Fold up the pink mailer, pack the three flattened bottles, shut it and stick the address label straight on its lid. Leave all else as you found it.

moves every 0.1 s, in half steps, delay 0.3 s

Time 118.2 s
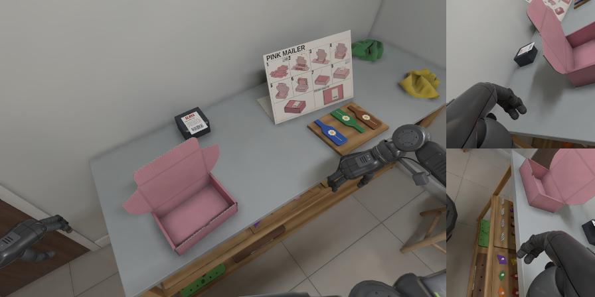C552 R578675341500600500400500495066t515506624i523588625m506587625r490540566l479539560e631632275 L373657300511597524459526413049t515485624i523421625m507421625r490460566l479461559e373633196

B499492506
B498482512
B497472519
B496462525
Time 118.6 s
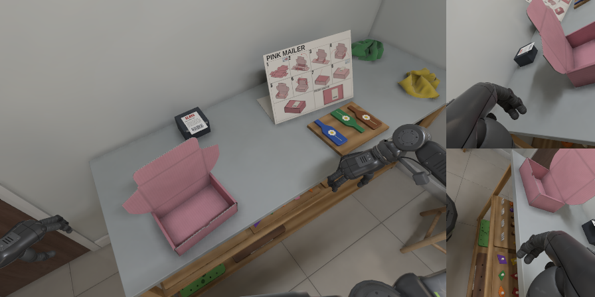C552 R578675342500600500400500494066t515506624i523588625m506587625r490540566l479539560e631632276 L373657299511597524459526413049t515485624i523421625m507421625r490460566l479461559e374633196

B495454531
B494446536
B494441539
B494436543
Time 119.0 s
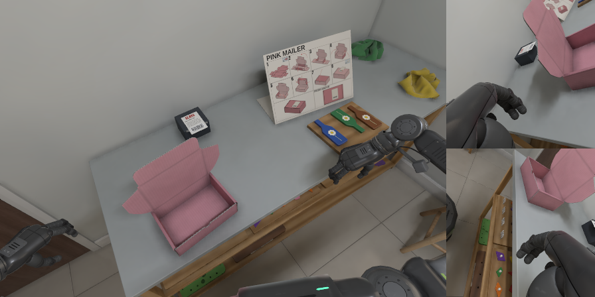C552 R583675352500600500401500487066t515506624i523588625m506587625r490540566l479539560e640632290 L380657296509597524465526410049t515485624i523421625m507421625r490460566l479461559e388633192

B494433546
B494430548
B494429547
B494430546
